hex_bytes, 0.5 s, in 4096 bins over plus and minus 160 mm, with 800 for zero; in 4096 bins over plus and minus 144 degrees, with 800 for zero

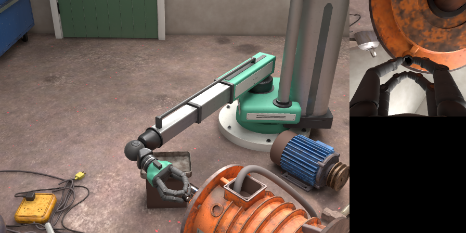R 21 884 1005, 68 18 -71, 73 -27 63, 15, tips 19 -16 145, 18 15 144, -18 5 144, -18 -6 144. Camera 1184, 0 51 86, 100 1 0

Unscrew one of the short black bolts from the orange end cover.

8008007FF800800800CCF8017BF8008008467FB8008488008007B87FF
